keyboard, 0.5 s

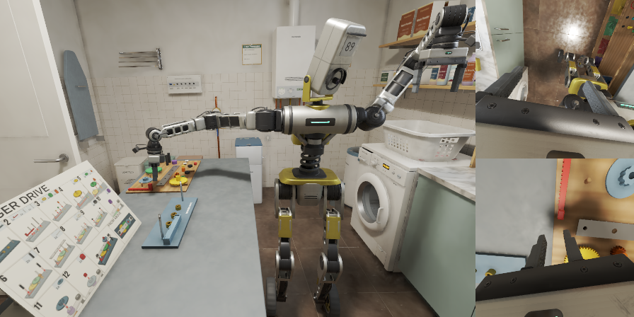R -412 423 1025, -10 99 -3, -27 0 96, 31. L 655 42 799, 0 100 0, -100 0 9, 110. Base. Camera 507, -1 32 95, 100 3 0

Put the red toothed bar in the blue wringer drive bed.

R> a19 f1 w5 i2 q40 l3
